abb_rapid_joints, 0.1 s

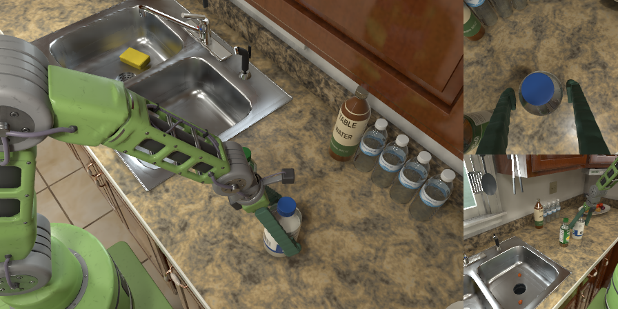R joints 23 15 126 0 15 1, 575 -219 116, 38 -17 -91, -40 -92 0, 115. Torso joints 16. Camera 196 -503 1050, 36 45 -82, 78 -63 0
MoveAbsJ [23.4,14.8,125.9,-0.3,15.0,0.6], vmax, fine, tool0;
g_MoveTo 114.6;
Set_torso [15.6];

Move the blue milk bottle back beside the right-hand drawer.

MoveAbsJ [23.3,15.0,126.4,-1.0,13.7,1.2], vmax, fine, tool0;
g_MoveTo 74.6;
